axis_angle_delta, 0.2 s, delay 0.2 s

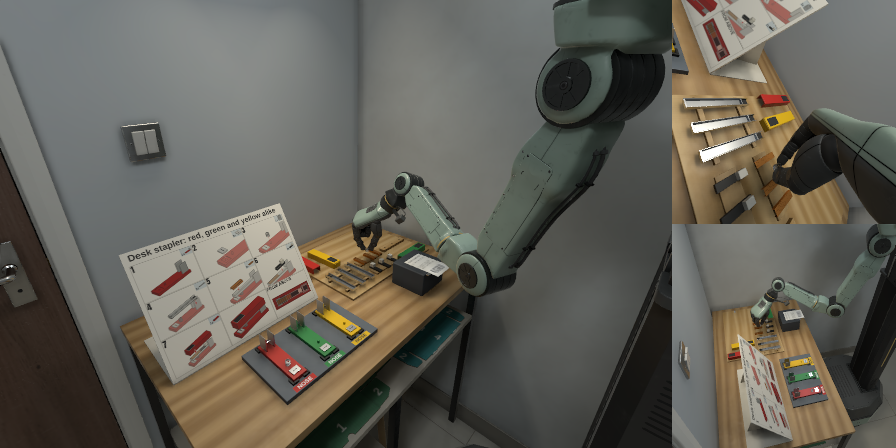R 619 -137 855, 11 -15 -98, 86 50 2, 0, tips 19 43 149, 22 68 150, 8 53 79, -13 50 71. Base. Camera -30 630 1383, 66 -63 -41, -70 -71 -2

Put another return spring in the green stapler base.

position: -5.0 10.9 0.3; rotation: 0.04 0.03 1.00 19.7; thumb: 0.1 0.6 -0.2; index: 0.0 -0.6 -0.2; middle: 0.0 0.0 0.0; ring: 0.0 -0.1 0.0
base: 0.0 0.0 0.0
